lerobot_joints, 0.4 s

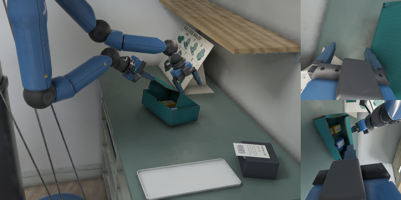R joints -38 -7 111 -21 -50 -65, 504 34 195, 81 27 -53, 50 17 85, 0. L joints -7 34 50 10 -54 -73, 727 106 94, 48 -20 -85, -86 -29 -42, 92. Torso joints 832. Base. Camera 160 -1195 735, 24 86 -45, 97 -25 5
{"right_j1.pos": -37.7, "right_j2.pos": -6.9, "right_j3.pos": 111.0, "right_j4.pos": -21.5, "right_j5.pos": -49.6, "right_j6.pos": -65.4, "right_grip.pos": 0, "left_j1.pos": -6.9, "left_j2.pos": 33.9, "left_j3.pos": 49.8, "left_j4.pos": 10.1, "left_j5.pos": -53.6, "left_j6.pos": -72.9, "left_grip.pos": 98, "t1.pos": 831.7, "forward.pos": 0.0, "left.pos": 0.0, "turn_left.pos": 0.0}

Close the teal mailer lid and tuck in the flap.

{"right_j1.pos": -37.2, "right_j2.pos": -6.5, "right_j3.pos": 108.3, "right_j4.pos": -21.5, "right_j5.pos": -47.7, "right_j6.pos": -64.9, "right_grip.pos": 0, "left_j1.pos": -6.9, "left_j2.pos": 33.8, "left_j3.pos": 49.9, "left_j4.pos": 10.5, "left_j5.pos": -54.7, "left_j6.pos": -72.8, "left_grip.pos": 100, "t1.pos": 831.3, "forward.pos": 0.1, "left.pos": 0.1, "turn_left.pos": 0.0}
